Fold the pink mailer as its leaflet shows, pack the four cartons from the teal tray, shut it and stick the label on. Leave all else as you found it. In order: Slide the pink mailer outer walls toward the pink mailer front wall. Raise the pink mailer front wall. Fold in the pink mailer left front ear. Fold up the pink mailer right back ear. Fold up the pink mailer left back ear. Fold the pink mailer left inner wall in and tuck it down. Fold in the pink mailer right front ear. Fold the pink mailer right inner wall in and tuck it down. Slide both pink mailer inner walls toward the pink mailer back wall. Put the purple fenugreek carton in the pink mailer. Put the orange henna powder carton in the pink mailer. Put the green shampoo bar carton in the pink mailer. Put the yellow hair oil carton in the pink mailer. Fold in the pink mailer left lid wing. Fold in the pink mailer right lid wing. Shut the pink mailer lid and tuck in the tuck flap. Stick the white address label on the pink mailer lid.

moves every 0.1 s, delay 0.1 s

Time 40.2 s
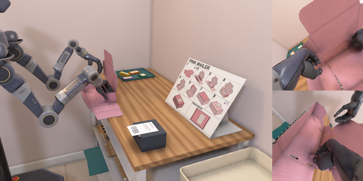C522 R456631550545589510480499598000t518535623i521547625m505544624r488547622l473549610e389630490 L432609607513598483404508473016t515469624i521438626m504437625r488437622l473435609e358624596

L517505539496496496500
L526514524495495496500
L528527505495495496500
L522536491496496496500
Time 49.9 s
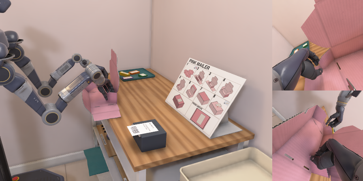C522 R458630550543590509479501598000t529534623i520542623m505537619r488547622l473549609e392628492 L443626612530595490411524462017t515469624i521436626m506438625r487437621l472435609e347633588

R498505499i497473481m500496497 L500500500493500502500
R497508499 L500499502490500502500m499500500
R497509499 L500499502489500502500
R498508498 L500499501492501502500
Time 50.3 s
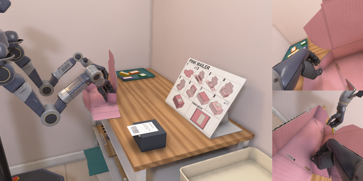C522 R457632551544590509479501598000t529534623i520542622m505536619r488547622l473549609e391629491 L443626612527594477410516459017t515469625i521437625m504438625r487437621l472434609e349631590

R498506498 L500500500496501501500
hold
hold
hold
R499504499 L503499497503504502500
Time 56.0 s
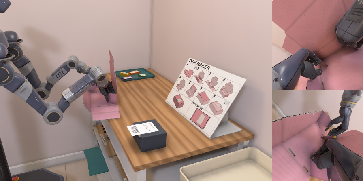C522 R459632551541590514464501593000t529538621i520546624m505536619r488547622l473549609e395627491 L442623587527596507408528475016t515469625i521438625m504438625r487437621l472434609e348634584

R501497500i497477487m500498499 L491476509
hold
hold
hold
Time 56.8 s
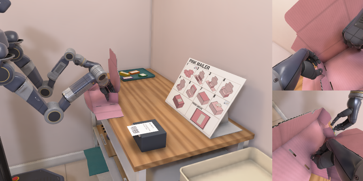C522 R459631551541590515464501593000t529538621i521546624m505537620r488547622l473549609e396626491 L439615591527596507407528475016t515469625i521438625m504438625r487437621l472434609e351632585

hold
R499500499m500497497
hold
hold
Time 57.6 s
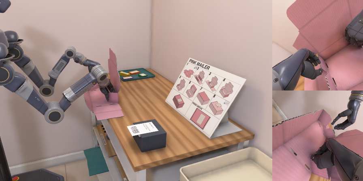C522 R459631551539590518458500591000t529538621i521546624m505537620r488547622l473549609e397625491 L436615597521598502405521477016t515469625i521438625m504438625r487437621l472434609e352630588

R500500499501495500500 L493514516495504506500
R500499499501495499500 L496520511495504506500
L498523506495503506500e495501505
R499500500501499500500 L500521502496503506500e497500504
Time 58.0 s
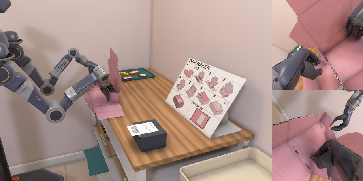C522 R460631551539590520453501588000t529538621i521546624m505537620r488547622l473549609e398625491 L434623602512599493402510482016t515469625i521438625m504438625r487437621l472434609e350631591

R498504500 L500512500498502504500
R498508499
R497510499
R497511498500500500500
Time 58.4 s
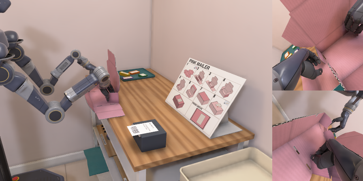C522 R459633551539590521453500588000t529538621i521546624m505537619r488547622l473549609e397625491 L434626602508599491402506484016t515469625i521438625m504438625r487437621l472434609e349630591

L500500500
R498511499t493533482i497478487m500498499
hold
hold
hold
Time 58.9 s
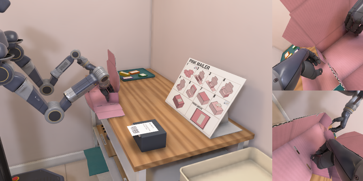C522 R459633551539590520453501588000t529538621i521546624m505537620r488547622l473549609e397625491 L434627602508599491402506483016t515469625i521438625m504438625r487437621l472434609e349631591

hold
L501500500
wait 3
L509499498503504502500
L516499495507507503500
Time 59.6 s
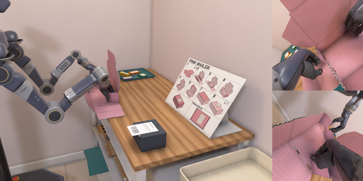C522 R459633551539590520453501588000t529538621i521546624m505537620r488547622l473549609e397625491 L434627602508599492401506484016t515469625i521438625m504438625r487437621l472434609e351630592

L515500484507502502500
L511500472505496500500i500499501
R497511499 L510501467503493497500i501497502
L510501472502491493500i501496502
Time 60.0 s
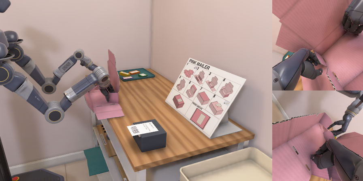C522 R459633551539590520453501588000t530538621i520545624m505536619r488547622l473549609e397625491 L440627596505600501402506483015t515469625i520440625m504438625r487437621l472434609e354629589

L509501476503492490500i502495501
L509501481504493487500
L511501484504496486500i502496500
L513502484504499485500
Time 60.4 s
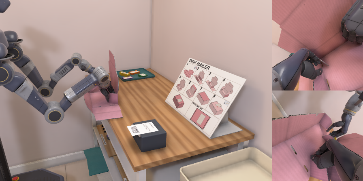C522 R460633550540590519454501589000t530538621i520545624m505535619r488547622l473549609e397625491 L444627590521597507407522470016t515469625i520438625m504438625r487437621l472434609e348633584

L517501486505501485500i503497501
L518501494505500486500
L512500498503500491500i501499500
L504500499
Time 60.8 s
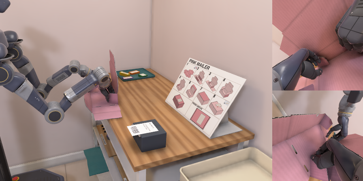C522 R459633550539590520453501589000t530538621i520545624m505535619r488547622l473549609e397625491 L452627585540591513414542472017t515469625i523436626m504438625r487437621l472434609e344635581

L501500500i499500500m500499500
Li499501500
hold
Li499502500
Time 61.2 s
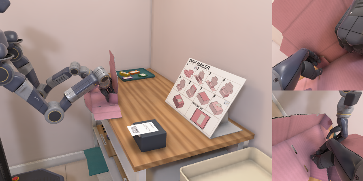C522 R459633550539590520453501588000t530538621i520545624m505535619r488547622l473549609e397625491 L453627585542590514414544473016t515469625i521437626m504438625r487437621l472434609e344635581

Lm500498501
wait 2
L499500501
L494500501499500504500m500498500
L489499502497500508500
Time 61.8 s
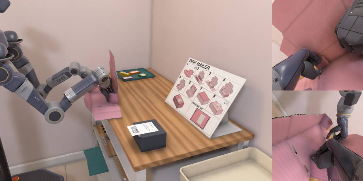C522 R459633550539590520453501588000t530538621i520545624m505535619r488547622l473549609e397625491 L452627585541590513414543473017t515469625i521437626m504438625r487437621l472434609e344636581

R497507501 L487499503497500509500m500498500
R497505501 L486498504497500509500m500501500
R498503501 L484493506498500506500i500500499m500501500
R499501501 L483485508
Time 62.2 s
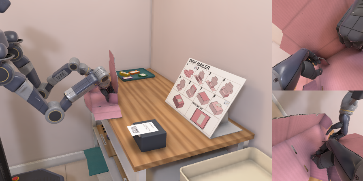C522 R459633550539590519453501588000t530539621i521546624m505535619r488547622l473549609e398625491 L445626587529595509409530471017t515469625i521438626m504437625r487437621l472434609e346634583

L483474511
L485466513
L491477509
Rt492531483i497477487 L497492503
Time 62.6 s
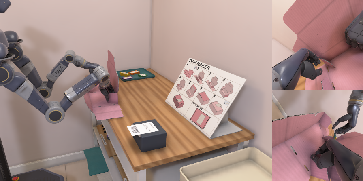C522 R459633551539590520453501588000t530539621i521546624m505536619r488547622l473549609e398625491 L439615592528595509409530471017t515469625i521438625m504437625r487437621l472434609e350632585

hold
hold
R500500500500500502500 L493494510502496497500t500504500i500495501m500496500r500496500l500496500
R501499501500500505500 L484487521503492494500t500513500i500487501m500488500r500488500l500488500
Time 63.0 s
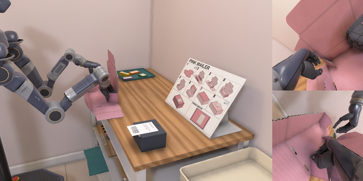C522 R459633550537591519453501588000t530540621i521547624m505536619r488547622l473549609e398625491 L438613594530595511410532469018t515470625i521437625m504436625r487436621l472434609e349632585

R502498501500500506500 L476488529504491493500t500521500i500479500m500480500r500485501l500481500
R501497500499500506500 L470493532504491492500t500526500i500475500m500475500r500480501l500480500
L465502531504491493500t500525500i500476500m500478501r500476500l500481497
R500499500 L464511528505491493500m500484500l501489497
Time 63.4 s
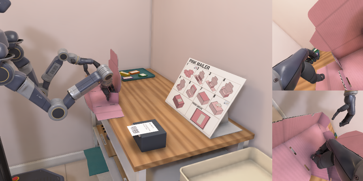C522 R460632551531594517453499588000t530540621i521547624m505536619r488547622l473549609e401622493 L426611608538590521419543460072t515496625i521409626m504410626r487413622l472409609e338637582

Re499499504 L467521526505491493500r500488499l500491496
Rt492530484i497475486 L471529524504491493500m500496499l500494497
L479537522504491493500
L487540519504491493500r500499500
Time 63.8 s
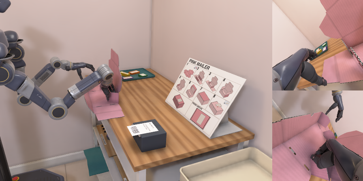C522 R460631551530594517453499588000t530539621i521546624m505536619r488547622l473549609e401621494 L414623619544584532431554452088t515505625i521402626m504402625r487402621l473404607e315640567

L494537515504491493500
L499530510504492494500
L501520504503495496500
L500510501
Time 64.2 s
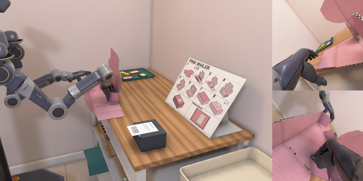C522 R460631551530594517453499588000t530539621i521546624m505536619r488547622l473549609e401621494 L413636625547578541441562448088t515505625i521402626m504401625r487401621l473404607e306639560

L500503500
hold
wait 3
L499499500
hold
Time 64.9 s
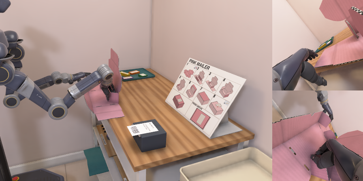C522 R460631551530594517453499588000t530539621i521546624m505536619r488547622l473549609e401621494 L413637625547578542442563448088t515505625i521402626m504401625r487401621l473404607e306639560

hold
R499504499502499499500 L504499502
R498507499502499497500 L509499505
R497508499502500496500 L511500505
R497508499502500496500 L511500504
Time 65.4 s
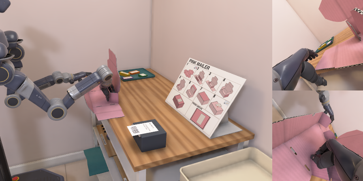C522 R459633551533593518452500588000t530539621i520546624m505536619r488547622l473549609e399623493 L415637626547578542442562448088t515505625i521402626m504401625r487401621l473404607e309640562

R497510499502500496500 L511499505
R497512499502500497500 L511499505
Rt492532482i497478487 L507500502
R497512500501499500500
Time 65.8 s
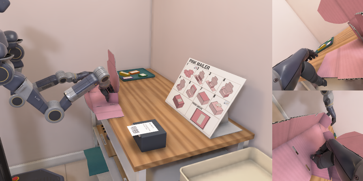C522 R459633550539590520453501588000t530539621i520546624m505536619r488547622l473549609e397625492 L420636628547578542442563448090t514506624i521402626m504401625r487401621l473404606e313640566

L501500500t501498500
Lt502498500
hold
hold
L502498503
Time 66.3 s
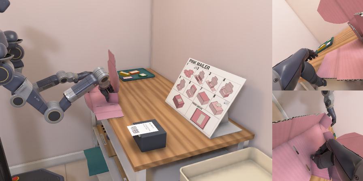C522 R459633550539590521453500588000t530539621i521546624m505536619r488547622l473549609e397625492 L420636628547578542441563448089t514505624i521402626m504401625r487401621l473404606e313640566

R497513500 L503494505500500499500t502499500
L503486504
R497514500 L502477502500500500500t502497501
L503467497499498502500
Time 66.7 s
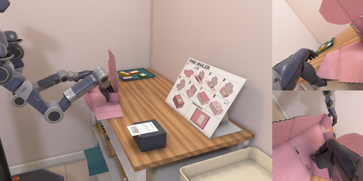C522 R459633550539590521453500588000t530539621i521546624m505536619r488547622l473549609e397625491 L421632630547578542442563448089t516506624i521402626m504401625r487401621l473404606e316641568

L505461492497497503500
L508460485493497503500
L511463478489497503500t500497501
L514474471488498503500e540490525
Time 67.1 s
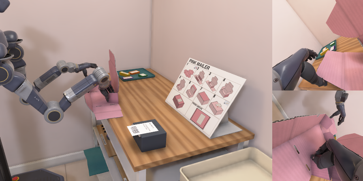C522 R459633550539589521453500588000t529539621i521546624m505536619r488547622l473549609e397625491 L424616625543582537442557442089t516505624i521402626m504401625r487401621l473404606e331639578

L516488466490500503500e531491516
L515501465496502503500
L514508466501505501500
L510510477497509498500t504498501
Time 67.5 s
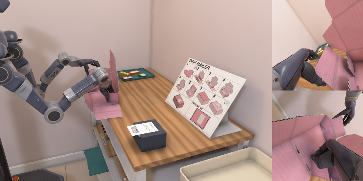C522 R459633550539589521453500588000t529539621i521546624m505536619r488547622l473549609e397625492 L429612610540587528439548438088t513504625i521402626m504401625r487401621l473404606e338637581

L505508488492512496500t504498500
L503507494489513494500t505499500
L503506494489514493500t504501500
L502505494489514494500
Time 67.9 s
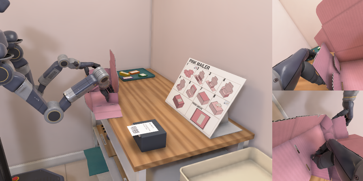C522 R459633550539590521453500588000t529539621i521546624m505536619r488547622l473549609e397625491 L432615604550586510431546444084t515501625i521402626m504401625r487401621l473404606e332639580

L501505494489514495500t503504499
L501507493492515498500
L501507492496516501500t503504499
L500507491497516503500t503505499
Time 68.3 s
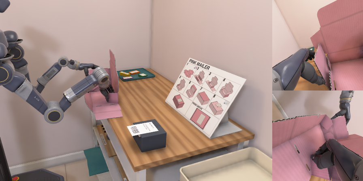C522 R459633550539590521453500588000t529539621i521546624m505536619r488547622l473549609e397626491 L433618601553584487421543456085t515502625i521402626m504401625r487401621l473404606e330639580

L498507490497515503500t503505499
L489509490498511505500t503505499
L477511490499505506500t504505500
L468509486497498504500t502503500i501501500
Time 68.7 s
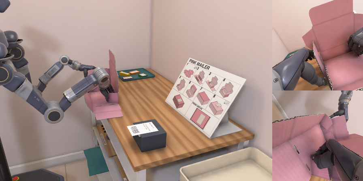C522 R459633551539590521453500588000t529540621i521546624m505537619r488547622l473549609e397626491 L429621597544586475412536471090t517506624i520400625m504401625r487401621l473403606e329639580

L465507483495492501500t498499500
L477504485493488499500t497497500i502503500
L492502489492487499500
L500502491492487498500i502504501
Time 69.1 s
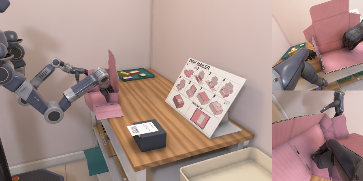C522 R459633551539589521453500588000t529540621i521546624m505537620r488547622l473549609e397626491 L417624591547584473416532456091t516506624i520400625m504401625r487401621l473403606e318641570

L501502492493487498500i502504501
L500501494496492499500
Li502505501
hold
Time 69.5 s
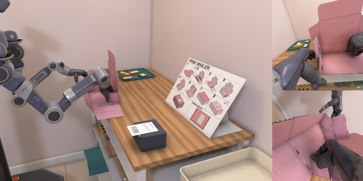C522 R459633551539590521452500588000t529540621i521547624m505537620r488547622l473549609e397626492 L418624589552581474425530442090t515505624i521399625m504401625r487401621l473403606e314640567

L501500499500500500500i502506501
Li501506502
Li501506502
hold
R498514499 L503500499i501506501
L515499502497499503500i501506501
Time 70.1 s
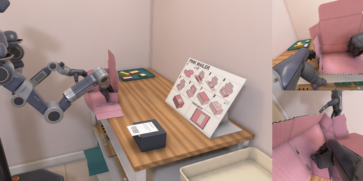C522 R459633551539589521452500588000t529540621i521547624m505537620r488547622l473549609e397626491 L418624589553581474425530441089t515505624i521401626m504401625r487401621l473403606e314640567

R498515498 L527498505495497505500
L527497505496497504500
L520496504497499502500i502500500
L511497501t500498501i502498500
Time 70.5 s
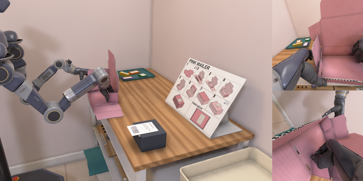C522 R459633551540589521452500588000t529540621i521547624m505537620r488547622l473549609e396626491 L427623592549582471426522437088t515507624i520407626m504401625r487401621l473403606e326640576

L505498499500500500500i502497500
Li502496499
Lt501497501i502497499
Lt502497501i502497499
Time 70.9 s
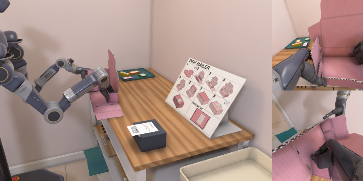C522 R459633551540589521452500588000t529540621i521547624m505537620r488547622l473549609e396626491 L428623592549582470426521436089t514506624i521404626m504401625r487401621l473402606e327640577

Lt502497501i502497500
L504499500
L505499501t502497500
L506500501t501498500i501500500r500502500l500501500
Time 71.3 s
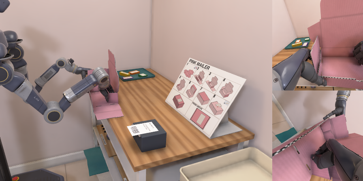C522 R459633550539589521452500588000t529540621i521547624m505537620r488547622l473549609e396626491 L429623592549582470426521437089t515505625i522401626m504401625r487401621l473402606e328640578

L506500501500501499500t501492502i500505501m500502500r500505500l500503501
Lt500485502i499508501m500504500r500505500
Lt500487502
Lr500502500
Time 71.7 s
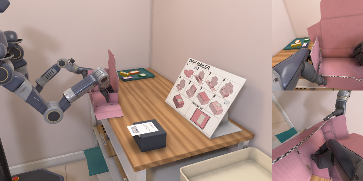C522 R459633550540589521452500588000t529540621i521547624m505537620r488547622l473549609e396626491 L429623592549582470425521437083t514502625i520404626m504404625r487406621l473409608e328639578

Lt501492501i501504501l499498499
L502499499502500499500t501496500i501502500m500499500
L501497498506499495500t501498500i501501500l499497499
L498494496511497490500t501499500
L496492494514497487500i501500500m500499500
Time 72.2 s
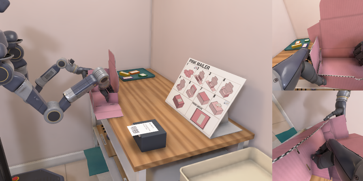C522 R459633551539589521452500588000t529540621i521547624m505537620r488547622l473549609e396626491 L429622592553581475427528438085t515504625i520404626m504404625r487407621l473409608e324640575

L497492493514499487500t500499500m500499500
L498492492515502490500
L499493491516504492500r500502500l499500500
L501494490517506495500
